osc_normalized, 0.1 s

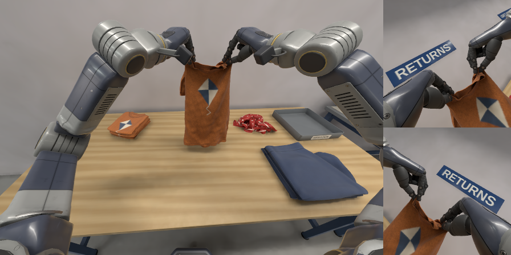R 580 -121 1287, 65 35 -68, 59 32 74, 0, tips 14 40 125, 25 51 126, 5 53 126, -10 43 56, -22 42 51. L 580 5 1288, 66 -34 -68, -60 32 -74, 0, tips 14 -42 125, 25 -50 126, 5 -53 125, -10 -43 56, -22 -42 51. Base. Head 0 40. Camera 119 -1 1388, 76 0 -65, 0 -100 0

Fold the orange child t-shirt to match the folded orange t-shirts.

[0.000, 0.000, 0.000, 0.010, -0.001, 0.004, 1.00, 0.000, 0.000, 0.000, 0.000, 0.000, 0.000, 0.000, 0.000, 0.000, 0.000, 0.000, 0.000, 0.000, 0.000, 0.000, 0.000, 0.000, 0.000, 0.000, 0.000, 0.000, 1.00, 0.000, 0.000, 0.000, 0.000, 0.000, 0.000, 0.000, 0.000, 0.000, 0.000, 0.000, 0.000, 0.000, 0.000, 0.000, 0.000, 0.000, 0.000, 0.000, 0.000]
